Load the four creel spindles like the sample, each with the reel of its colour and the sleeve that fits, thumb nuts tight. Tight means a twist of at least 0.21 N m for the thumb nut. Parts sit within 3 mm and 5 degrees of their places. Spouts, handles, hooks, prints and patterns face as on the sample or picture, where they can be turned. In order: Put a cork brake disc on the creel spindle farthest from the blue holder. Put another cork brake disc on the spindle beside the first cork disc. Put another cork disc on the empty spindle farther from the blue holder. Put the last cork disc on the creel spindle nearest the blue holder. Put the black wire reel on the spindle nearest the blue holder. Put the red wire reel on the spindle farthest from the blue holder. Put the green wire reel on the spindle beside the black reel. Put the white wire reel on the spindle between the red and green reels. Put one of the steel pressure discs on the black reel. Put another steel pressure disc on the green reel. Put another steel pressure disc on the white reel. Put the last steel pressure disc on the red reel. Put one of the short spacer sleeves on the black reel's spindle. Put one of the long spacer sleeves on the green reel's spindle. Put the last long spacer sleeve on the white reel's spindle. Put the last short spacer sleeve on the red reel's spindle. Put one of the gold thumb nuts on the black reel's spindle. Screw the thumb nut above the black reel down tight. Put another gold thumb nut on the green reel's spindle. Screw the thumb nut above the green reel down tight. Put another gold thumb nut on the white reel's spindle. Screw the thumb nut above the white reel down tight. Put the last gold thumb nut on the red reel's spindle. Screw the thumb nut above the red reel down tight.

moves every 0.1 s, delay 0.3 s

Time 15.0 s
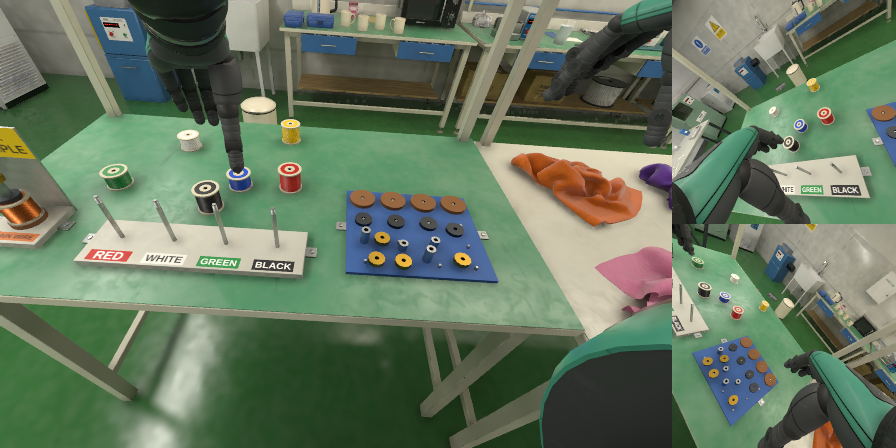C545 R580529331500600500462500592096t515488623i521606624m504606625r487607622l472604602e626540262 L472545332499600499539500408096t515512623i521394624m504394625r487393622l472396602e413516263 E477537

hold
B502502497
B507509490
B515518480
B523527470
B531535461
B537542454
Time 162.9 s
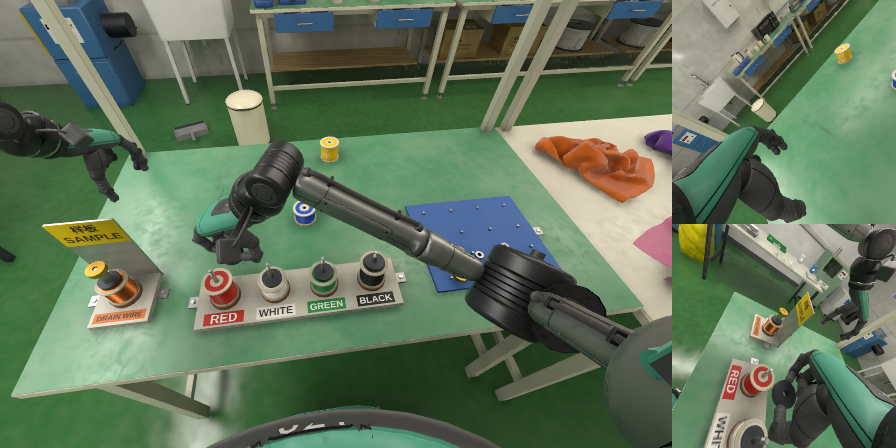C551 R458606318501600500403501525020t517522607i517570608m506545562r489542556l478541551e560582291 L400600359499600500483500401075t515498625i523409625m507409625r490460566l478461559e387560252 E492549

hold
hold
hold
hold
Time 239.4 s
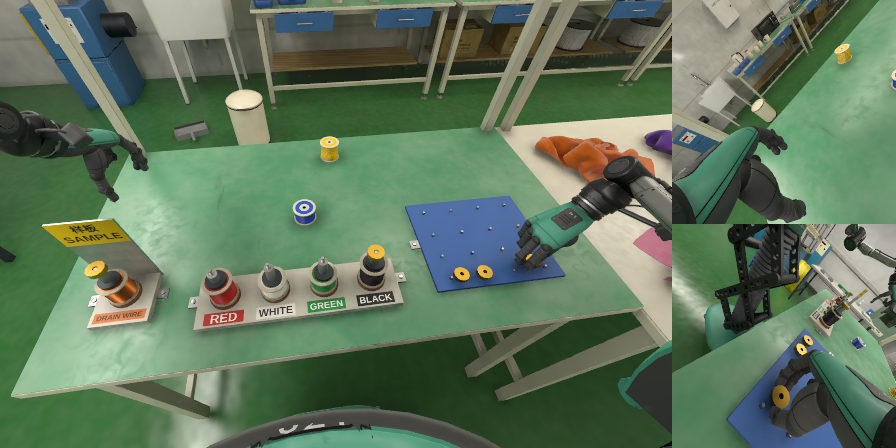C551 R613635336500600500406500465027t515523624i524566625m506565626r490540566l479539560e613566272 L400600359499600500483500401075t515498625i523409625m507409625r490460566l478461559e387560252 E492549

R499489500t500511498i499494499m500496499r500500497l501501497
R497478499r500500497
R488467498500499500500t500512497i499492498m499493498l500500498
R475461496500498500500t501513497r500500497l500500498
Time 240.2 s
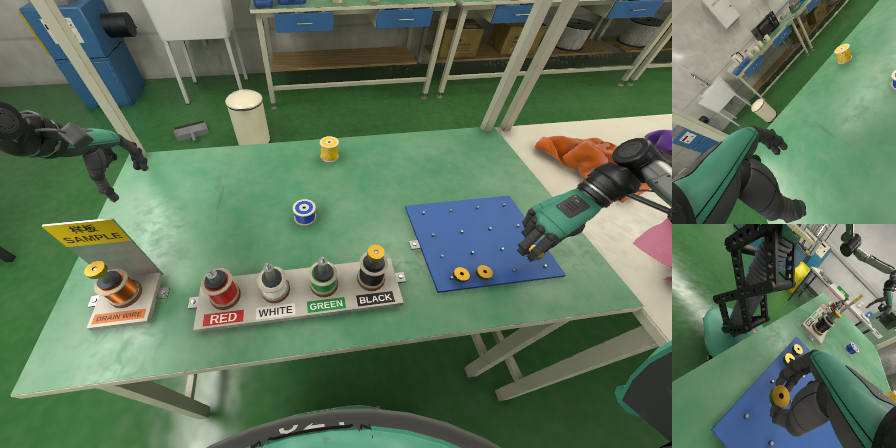C551 R608623335501600500407501464024t515525624i524565625m506565625r490540560l479539554e617563267 L400600359499600500483500401075t515498625i523409625m507409625r490460566l478461559e387560252 E492549

R441483493500497501500r499501499l500501499
R441484493500497501500
R441485493500497501500
R441487493500497501500i498491497r500501499l500501499
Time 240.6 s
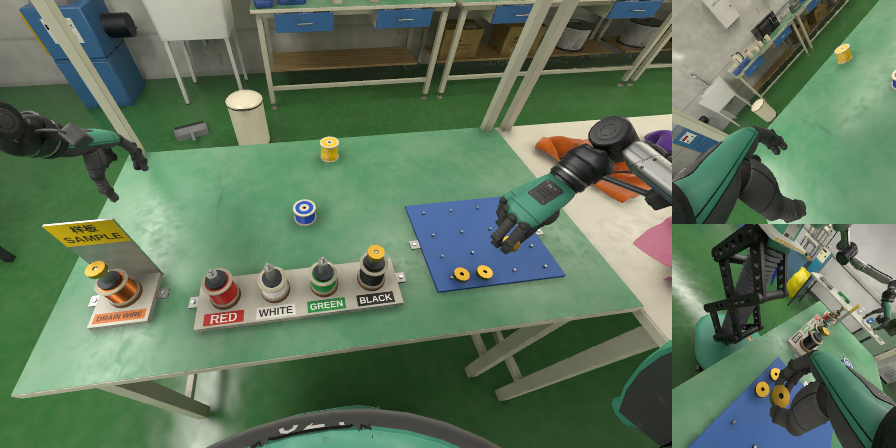C551 R587613333501600500408501460024t515526624i524565626m506564625r490541557l479541552e619562265 L400600359499600500483500401075t515498625i523409625m507409625r490460566l478461559e387560252 E492549

R440487493500497501500
R440488493500497500500
R440488493500496500500
R441490493
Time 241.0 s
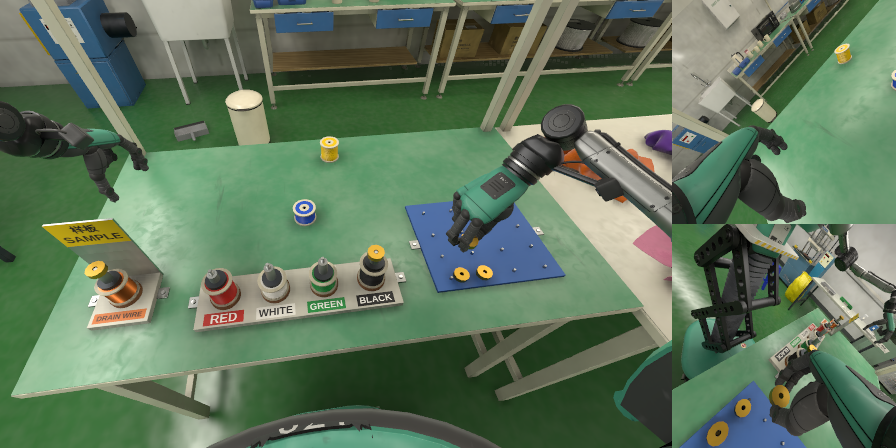C551 R564607330500600500410500457024t515526624i524565626m506564625r490542557l478541551e615566268 L400600359499600500483500401075t515498625i523409625m507409625r490460566l478461559e387560252 E492549

R441490493500497501500
R440491493500497501500
R440493492500497501500
R440496492500497500500
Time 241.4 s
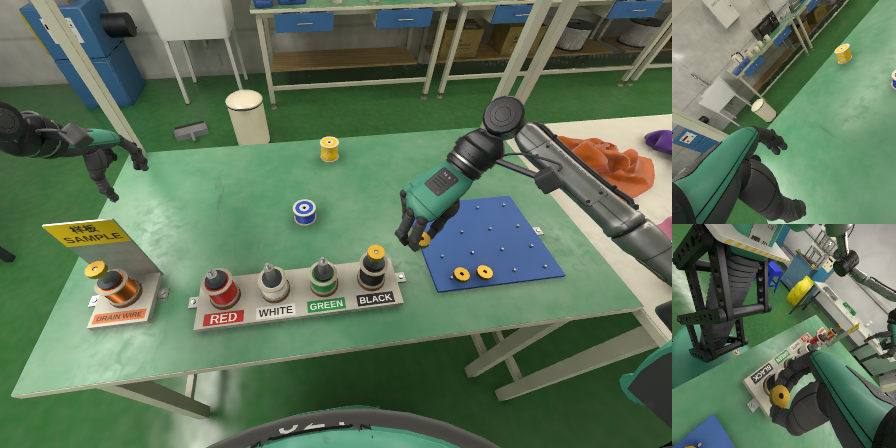C551 R540603327501600500412501453024t515526624i524565625m506564625r490542556l478542551e605572276 L400600359499600500483500401075t515498625i523409625m507409625r490460566l478461559e387560252 E492549

R443500493
R447505494500498501500
R462514495
R477519497501499501500
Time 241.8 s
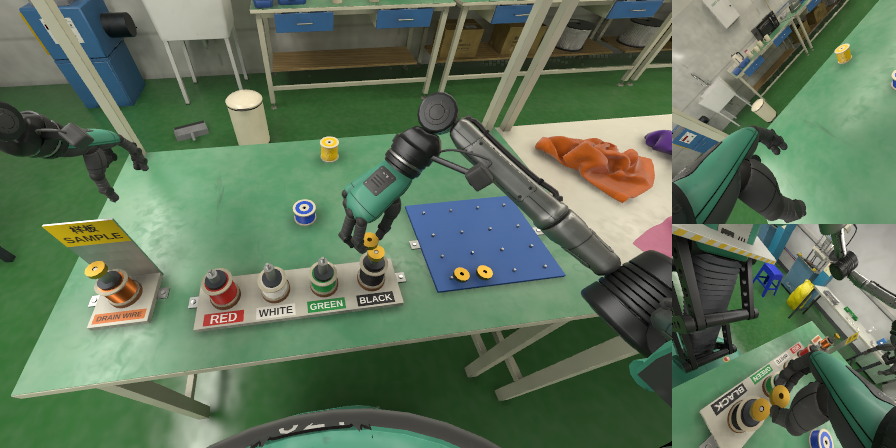C551 R516601325501600500414500449024t515526624i524565625m506564625r490542556l478542551e591577285 L400600359499600500483500401075t515498625i523409625m507409625r490460566l478461559e387560252 E492549

R491515498
hold
hold
hold
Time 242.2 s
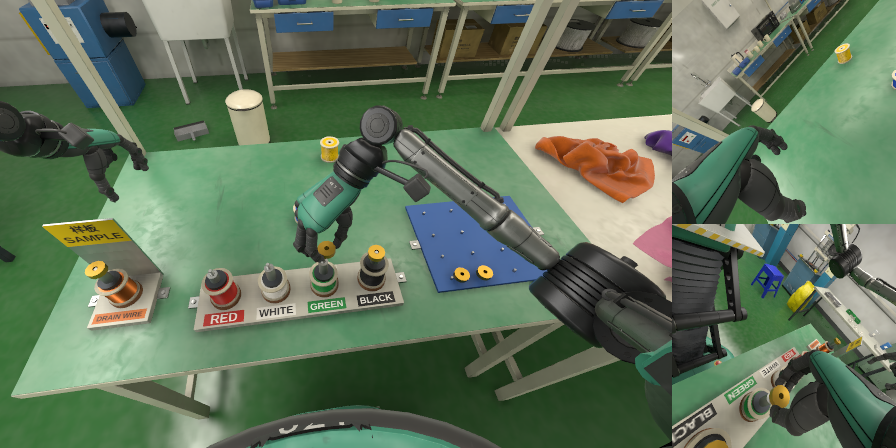C551 R499605323500600500415500447024t515526624i524565625m506564625r490542556l478542551e580580289 L400600359499600500483500401075t515498625i523409625m507409625r490460566l478461559e387560252 E492549

hold
R500501500
R500503499
R499504499
R498504499
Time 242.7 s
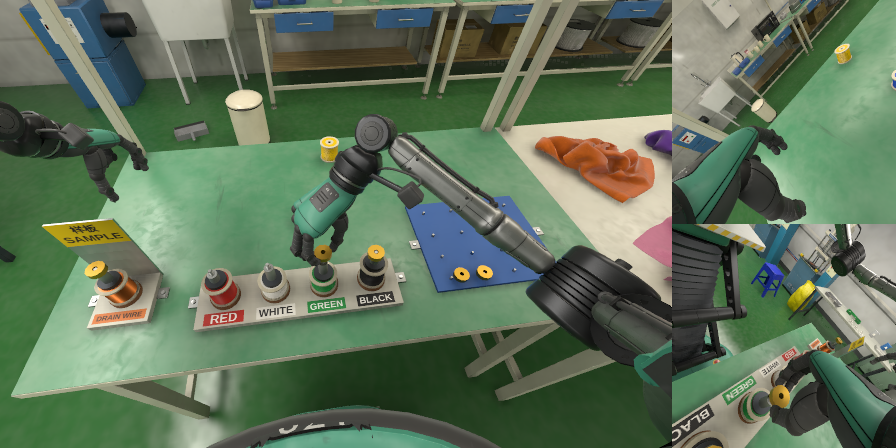C551 R498607323500600500415500447024t515526624i524565625m506564625r490542556l478542551e579580288 L400600359499600500483500401075t515498625i523409625m507409625r490460566l478461559e387560252 E492549

R499505500
R500506500
R501505500
hold
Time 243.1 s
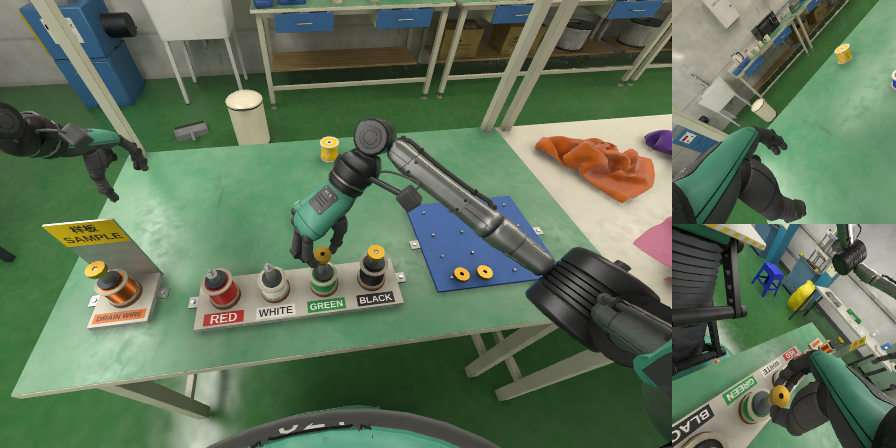C551 R498608322500600500415500447024t515526624i524565625m506564625r490542556l478542551e579581288 L400600359499600500483500401075t515498625i523409625m507409625r490460566l478461559e387560252 E492549

R500500500
hold
hold
Rt500509498i499495499m500496499
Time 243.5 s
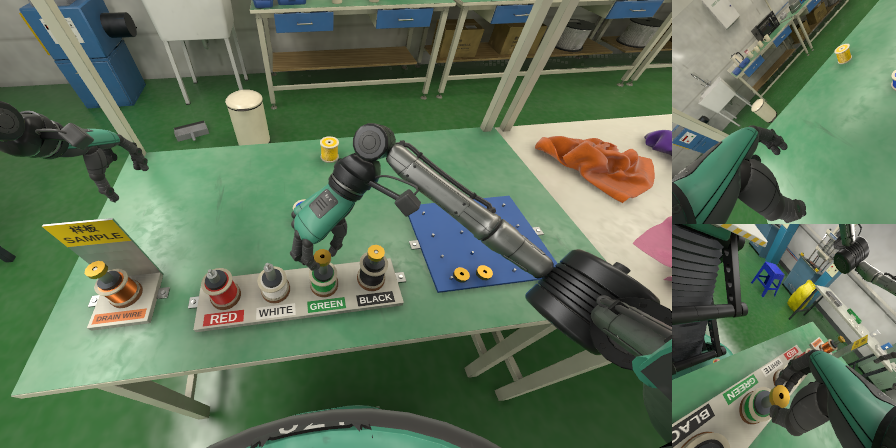C551 R498610322500600500415500447024t515525624i524565625m506564625r490542556l478542551e579581288 L400600359499600500483500401075t515498625i523409625m507409625r490460566l478461559e387560252 E492549

Rt499500500i500499500m500499500
Rt500499500i500501500m500501500
Rt500499500i500502500m500502500
Rt500498500i500502500m500503500
Rt500498500i500503500m500503500
Rt500494500i500508500m500508500r500500503l500498503
Rt500496500i500507500r500499504l500499503
Rt500498500r500497505l501498506
Rr500499506l501499503
hold
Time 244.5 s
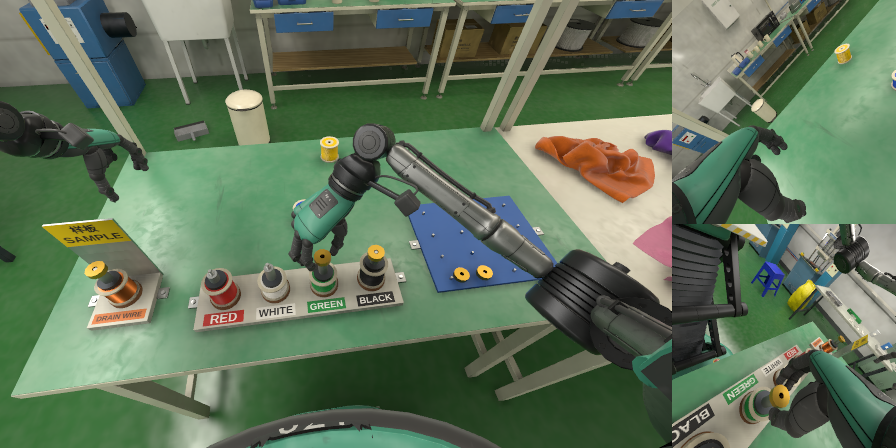C551 R498610322500600500415500447033t515521625i524570626m506569625r490542557l478542551e579581287 L400600359499600500483500401075t515498625i523409625m507409625r490460566l478461559e387560252 E492549

Rr500501503l500500502
R499500499r500500502
R496501497r500500502
R494501493l500500502
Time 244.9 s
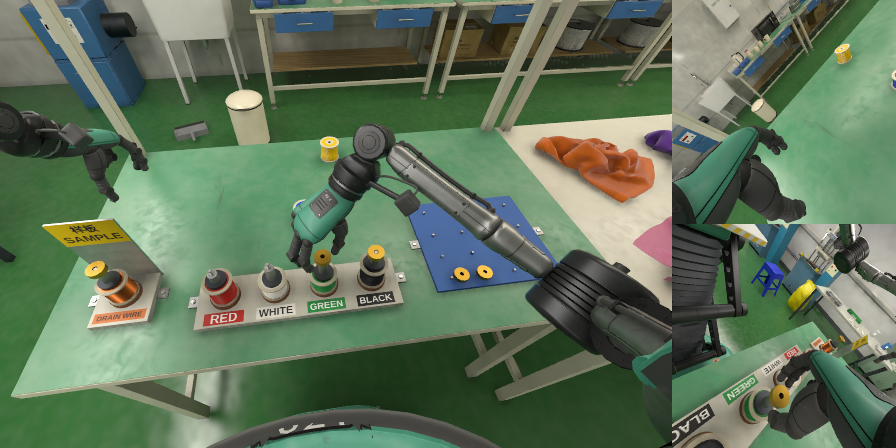C551 R498610322500600500415500447040t515519625i524575626m506574626r490540563l479540556e579581287 L400600359499600500483500401075t515498625i523409625m507409625r490460566l478461559e387560252 E492549

R496501488
R495500484
R490500482t501505500l501499501
R484500485
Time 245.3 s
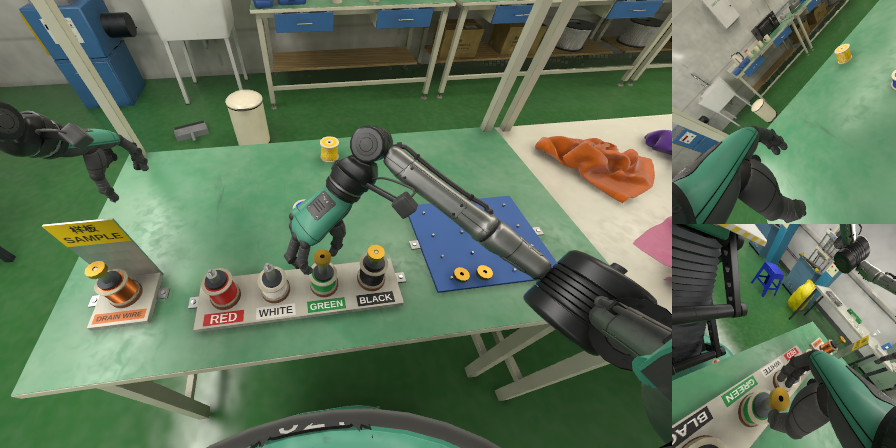C551 R496610321500600501415500447043t514517625i524575626m506574626r490540566l478540559e579582287 L400600359499600500483500401075t515498625i523409625m507409625r490460566l478461559e387560252 E492549

R479500490t500512499
R479500499t497516499
R483499508t493515498
R491499515t490511498
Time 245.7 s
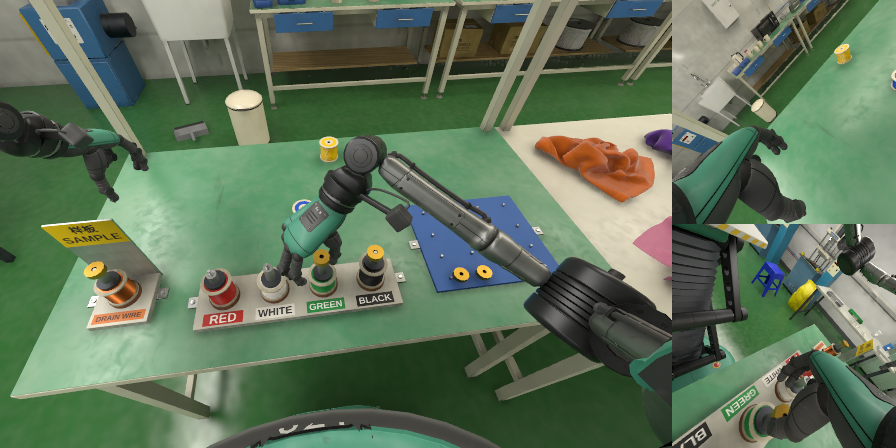C551 R493611315500600500415501447050t520509625i524575626m506574626r490540566l479539560e577583286 L399600359499600500483500401075t515498625i523409625m507409625r490460566l478461559e387560252 E492549

R501500518t491504499
R510501517t494499500
R517501514t496495501
R520501508t498490502
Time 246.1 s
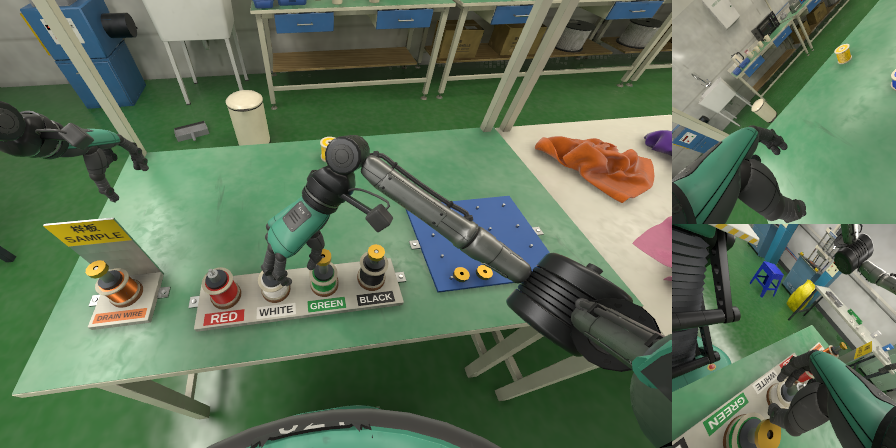C551 R488610317500600500415500447032t517527623i524575626m506574626r490540566l479539560e574583288 L400600359500600500483500401075t515498625i523409625m507409625r490460566l478461559e387560253 E492549

R520501501t502486503
R516501493t506486503
R508500486t510490502
R499500482t510495501
